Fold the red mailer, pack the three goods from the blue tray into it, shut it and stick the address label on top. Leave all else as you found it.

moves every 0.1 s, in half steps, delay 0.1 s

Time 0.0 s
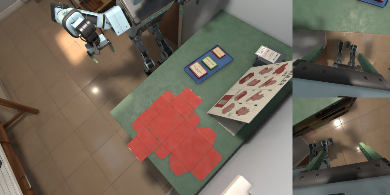C569 R404683384500600500416500445110e349643435 L536685457501600500417500444110e593654502

hold
R500494500e496502494 L500494500e502506492
R500480500e489502486 L498480502e505508480
R498464500e487494481 L498464500e503500472
R498454502e489482482 L500454500e499490474
R500452502500500500500e493476484 L500450500e497482480
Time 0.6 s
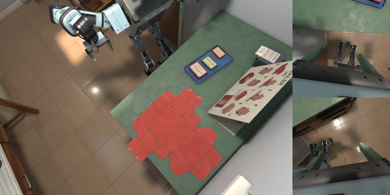C569 R404679385500600500416500445110e348643432 L536681457501600500417500444110e593654498

R502456500e495474486 L500456500e497480484
R500462498e495474488 L500462500e497480488
R500472498e493478486 L500472498e500484490
R500484500e493488486 L500486498e502494490
R502498500e496498490 Le502504494
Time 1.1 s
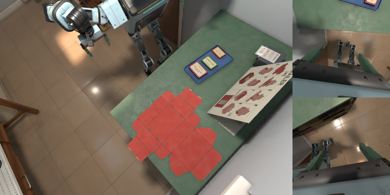C569 R404667385500600500416500445110e346636428 L536669457501600500417500444110e593649494

hold
hold
hold
hold
B500499500
B501496500
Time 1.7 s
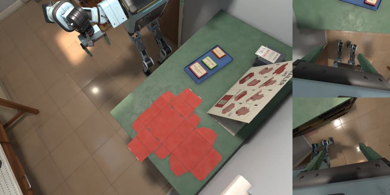C569 R404667385500600500416500445110e345636427 L536669457501600500417500444110e593650493

B503493501
B504489501
B505485501
R498500498 B506482501
B507480502
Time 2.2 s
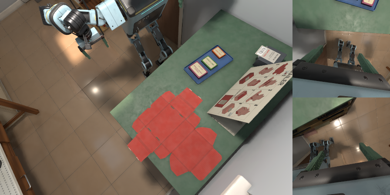C569 R401667380500600500416500445110e343636423 L533669452501600500417500444110e590650490

B509477502
B510474502
B510471502
B511469503
B511467503
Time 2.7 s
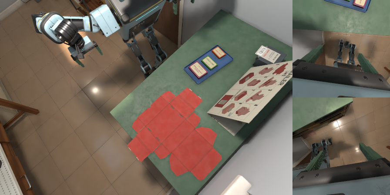C569 R393667367500600500417500444110e335636411 L524669441501600500418500443110e581650479

B512466503
B513464503
B513463503
B513462503
L500500500 B514461503
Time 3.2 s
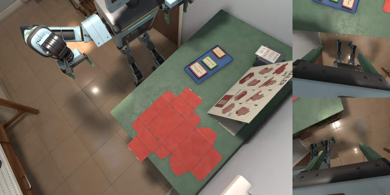C569 R382667350500600500418500443110e323636393 L512669425501600500418500442110e569650464

B514462503
B514462504
B513462504
B513463503
B513464502
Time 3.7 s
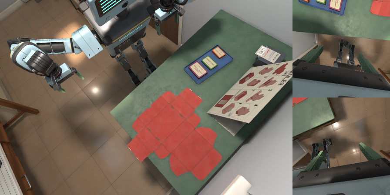C569 R370667331500600500418500442110e312636373 L500669408501600500419501441110e556650448

B512466503
B511468503
B511469503
B510471502
B509474502
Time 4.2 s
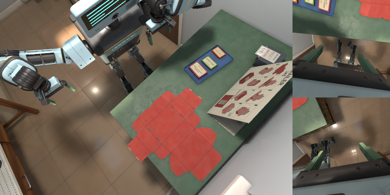C569 R361667316500600500419500442110e301636356 L490669394501600500420501440110e545650433

B508477502
B507480502
B506483501
B505487501
B504490501
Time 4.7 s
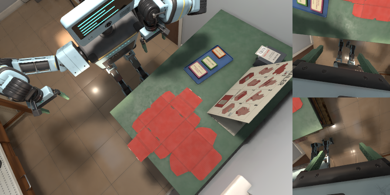C569 R354667304500600500419500441110e294636345 L483669383501600500420501440110e538650423

B502493501
B501496500
hold
hold
hold
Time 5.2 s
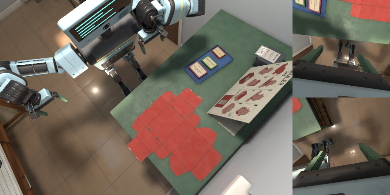C569 R353667302500600500419500441110e292636342 L481669381501600500420501440110e536650421

hold
hold
hold
R500502498
R500504494500502496500
R499506488502504494500
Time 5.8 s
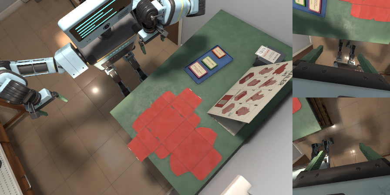C569 R353667302500600500419500441110e292636342 L481669381501600500420501440110e536650421

R499510484504504492500
R501516478503504488500e491532482
R503520472503506486500e489542478
R504524466503508484500e491544476
R506528462505508482500e493548472
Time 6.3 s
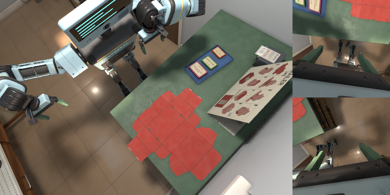C569 R353671297510600502417509445110e290643338 L481669381501600500420500440110e536650421

R510534459507508482500e496554466
R516540455509508482500e500560462
R524546451509508480500e506566458
R532552448509508480500e512568455
R542556450509508482500e520564453
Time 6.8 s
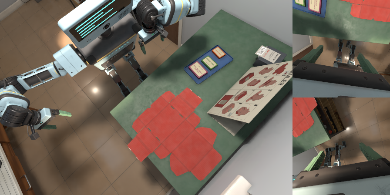C569 R356679286526596507417526451110e290659328 L481669381501600500420500440110e536650421

R552560452511506483500e528564447
R564562451511504485500e539564444
R574562454511502487500e549560440
R586566460512500489500e557554441
R596562465510500494500e569546441
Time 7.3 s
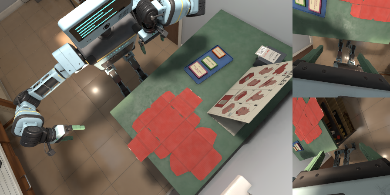C569 R373697271543589517421546460110e300677313 L481669381501600500420501440110e536650421

R607560471508498496500e577542442
R611556479504496500500e584532446
R617552486502494502500e590524450
R620546492498492504500e592514456
R622542498496492506500e598506459
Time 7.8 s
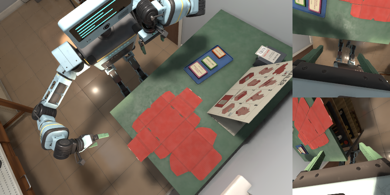C569 R402713264544587525423550461110e322687298 L481669381501600500420501440110e536650421

R616536505492492508500e597500467
R613530509488490511500e599490473
R607524511487490513500e597482479
R601518511484492511500e593478486
R593514510482492511500e590472492
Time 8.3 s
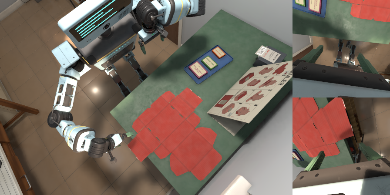C569 R434722265533592522423539450110e349686289 L481669381501600500420501440110e536650421

R585508510478490511500e584470498
R575504510478492511500e578472502
R568500507478494509500e568472507
R558498503478494509500e562470509
R552494504478494509500e559470511
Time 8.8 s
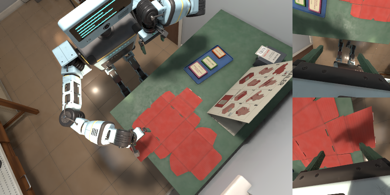C569 R456724267522597506424521439110e372678289 L481669381501600500420501440110e536650421

R546492504480494507500e553474512
R538490502482494505500e539474512
R530492501486496505500e531480513
R524492499488498503500e528486509
R516498501490498502500e518492505
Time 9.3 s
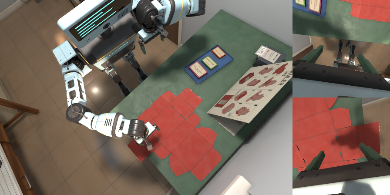C569 R468722267515598489426504433110e385671292 L481669381501600500420501440110e536649421

R510496500e510492504
R504494500498500500500
hold
R500502500
hold
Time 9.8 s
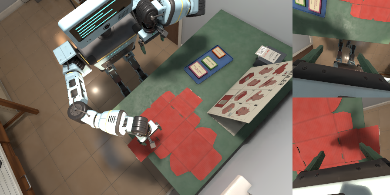C569 R470721267514598485426500432110e388669293 L481669381501600500420501440110e536650421

R500500500500500500490 L500500500500500500480
R514518505 L507520482500514500500e502506500
R533546512 L520554453500536500500e508512508
R533550510500498500500 L531576436500550500500e506514506
R518524503 L533580430500556500500e504512500
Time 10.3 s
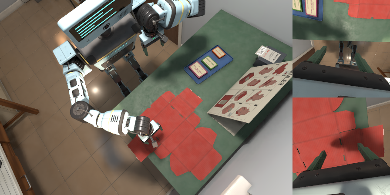C569 R474726269514598485426500432100e392672295 L483674377501600500413501450090e536651421

L531578432498556500500e502518490
L529576433498556500500e503538478
L531578432498556500500e501548470
L531580430498556500500
L531578430498554500500
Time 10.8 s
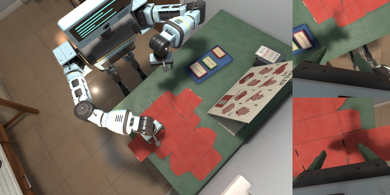C569 R476729269514598485427500432100e394674295 L492696358500600501400500501090e537659417

L529580431498554500500
L529580431498556500500
L529578431498556498500
L531578430498554498500e480534461
L531580430498556500500e478532461
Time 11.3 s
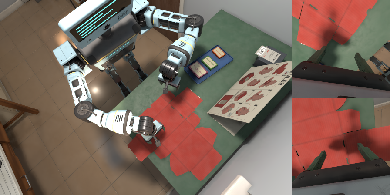C569 R476729269514598485427500432100e394674295 L500715342500600501411499546090e534672407

L522558451498542500500
L509526478
hold
hold
R502504502502500502500 L500504500
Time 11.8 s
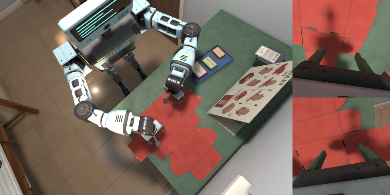C569 R476729269514598485427500432100e394674295 L505729330500600500432500573090e531677401

R519518513508500510500 L508530498
R535530524515500515500 L514554497
R537532528517498515500 L512546499
R529528523515498513500 L506522500
R525524519513500511500 L498510500
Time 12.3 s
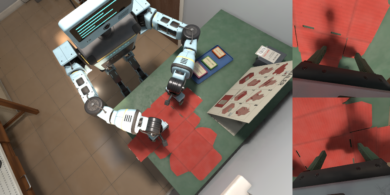C569 R481733272507599492427500431100e406677303 L507737329500600500432500573090e531682401

R517522513506500508500 L498512502
R506518506 L500514502
R500518498 L500508500
R498522498 L500506498
R500524498502500500500
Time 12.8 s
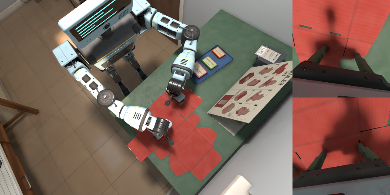C569 R486738276500600499428499431100e418680312 L507740330500600500432500573090e531683402

hold
hold
R493520512504502498500 L497510512500502500500
R485516529504504498500 L491514526500504500500
R476516545504506500500 L488514541502506500500
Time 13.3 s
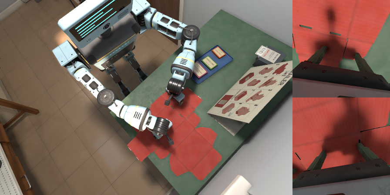C569 R485738276500600498428499431100e417680311 L507740330500600499432500573089e531683402

R473514555504508498500e440498455 L486514551502506500500
R471512559504508498500 L485514555500506500500
R469512562504508500500 L485514555502508500500
R471512559504508500500 L485514555502508500500
R471510555504508500500 L486514553502506500500e516500533
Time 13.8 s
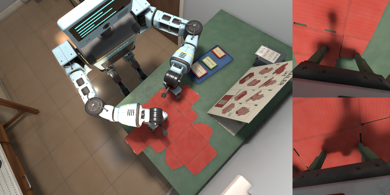C569 R479738288500600498424498435100e403679300 L503740341500600499436500577089e536683411

R474510549506508498500 L488514547500506500500
R480510539504506500500e477500489 L490514539500506500500
R487510525e490498494 L493514524
hold
hold
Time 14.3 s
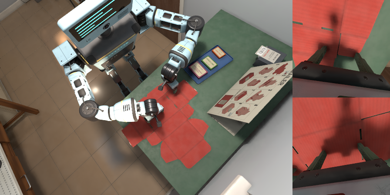C569 R473739300499600498421498439100e397678297 L500740351500600500440500580089e539683417

hold
R500492502502500500500 L500494504
R502476496500498500500 L492476500500500500500
R513480471502498498500 L449470490496498498500
R520498451504496498500 L405480482494496494500
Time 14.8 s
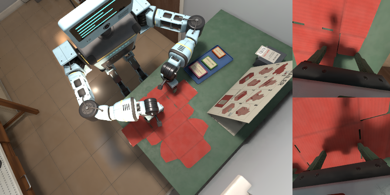C569 R474736300499600498422498438100e397677297 L498737351500600499440501580090e539682417

R514514463 L392498459494496492500
R505518488 L407512440494496494500e448502408
R502518500 L446520459
R500516500 L483518487
L500512500
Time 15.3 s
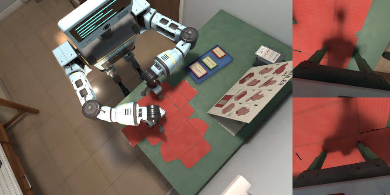C569 R476738293500600500422500437100e400679299 L477738341505600495438507578090e528682398

R500512500
hold
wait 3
L502502498
hold
hold
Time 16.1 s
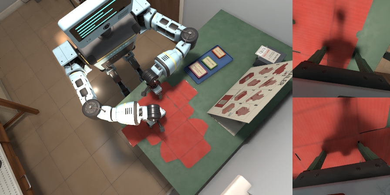C569 R476738293499600499422498437100e400679299 L477739341504600494438507578090e528683398

L502500500
hold
R500512502
R500522502500500500500 L500506498
R500530502498500502500 L504512496
R500532502e508506504 L513510485
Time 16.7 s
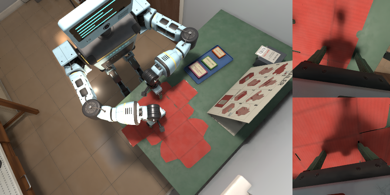C569 R476738293499600498422498437100e400679299 L477739341504600494438507578090e528683398

R500532502500500504500 L525508473
L523504473
L515500481
R498532502 L513494483
L509488486
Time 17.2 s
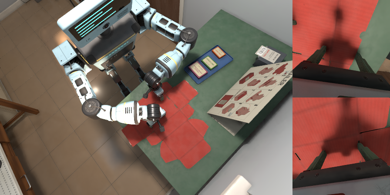C569 R476738293499600498422498437099e401678299 L479740339503600497438505579092e528684398

L509478486
L509470484
L511466481
L513464479
L517464475
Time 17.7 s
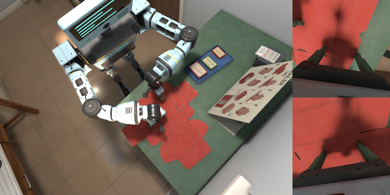C569 R477739293499600498422498437099e401678299 L480734338504600496439505579092e528681397

L511474481494496498460
L483508517483496489460
L454542552473498479460e506508510
L456550550467498476465e500514502
L483534521465498474500e494508492
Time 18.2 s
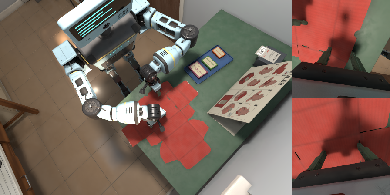C569 R477739293499600498422498437099e401678299 L476733343512598487439518577052e529679398

L506508494473500479500
L515480481
L523462471494502502500
L534450458490506510500
L543454446489508519500
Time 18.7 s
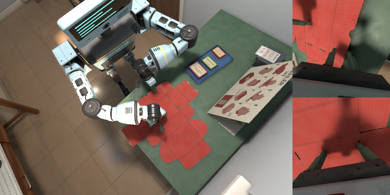C569 R477739293499600498422498437099e401678299 L475734344525592468443540572033e529678398

L549470440491508526500
L553490435495510528500
L553508435495510528500
L547526444497506524500e509526520
L538546454501502518500e500528504
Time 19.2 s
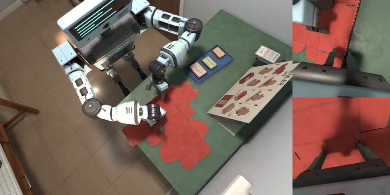C569 R477739293499600498422498437099e401678299 L486725330503592461441533574033e535679409

L527552469507500512500e496526494
L515546481508500510500
L511544487506500506500
L510548490
L510548492
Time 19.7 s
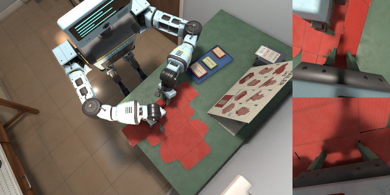C569 R477738293500600497422498437099e401678299 L492732322487593465439521576033e535684408

hold
hold
hold
hold
hold
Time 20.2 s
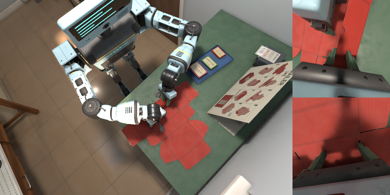C569 R477738293500600497422498437099e401678299 L493733322487593465439521576032e535684408

hold
hold
hold
hold
hold
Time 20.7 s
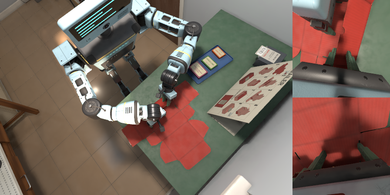C569 R477739293500600498422498437099e401678299 L493734322488593464439521576033e535685408

hold
hold
hold
hold
hold
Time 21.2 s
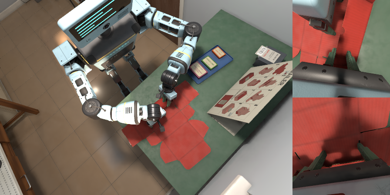C569 R477739293500600498422498437099e401678299 L493734321488593464439521576033e534685408

hold
L502502506502504498500
L501478512502506498500
L489466525512504501500
L476468535522500507500
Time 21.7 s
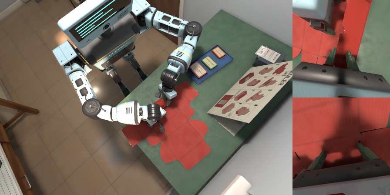C569 R477739293499600498422498437099e401678299 L493732323488593465441522577032e535684409

L460488542529500511500
L452508542529500511500e489492480
L467512528518500507500
hold
L500502500502500502500
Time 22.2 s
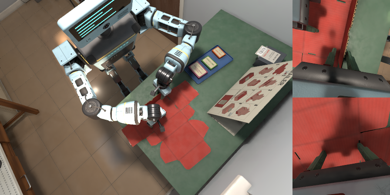C569 R477739293499600498422498437099e401678299 L484729332482597484440501580032e533680406

L502502498502500502468
hold
L502502498500500500500
hold
hold
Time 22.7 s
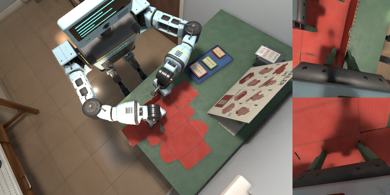C569 R477739293499600498422498437099e401678299 L483729333481597485440500580030e533680406

hold
hold
hold
L500504500
L500510500
L500516500
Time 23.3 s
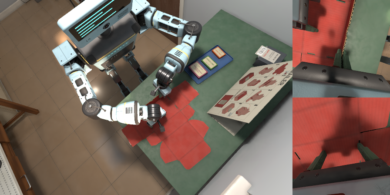C569 R477739293499600498422498437099e401678299 L484729332481597484439501579003e533680406

hold
hold
R488482507500470500460
R478432511500442496460
R467394516500432490460
R447396527499432488466e429448471
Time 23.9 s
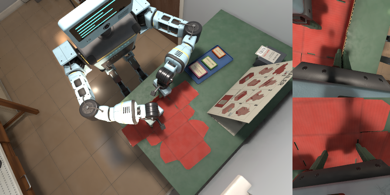C569 R474732295501600498437499422082e397675297 L484729332481597485439500579003e533680406

R430412535499432488500
R418430542500432490500
R406456548500434490500
R400480553502434490500
R402514551502432492500e401520489
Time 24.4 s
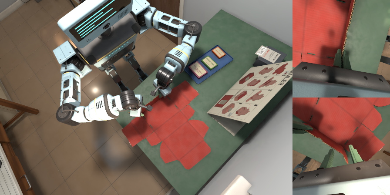C569 R454711305512599501496502400048e373666290 L484729332481597485439501580003e533680406

R410548548502432492500e408532494
R435580533502434490500e428548499
R461596516502438490500e450556502
R483566485500462494500
R500524456500486498500
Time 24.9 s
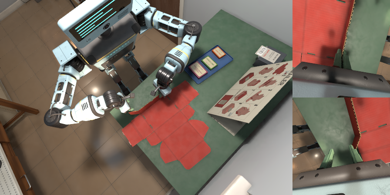C569 R435723316516598511551501414048e352677288 L484729332481597485439501580003e533681406

R511504445
R520502449
R530502457
R540502466
R551502482
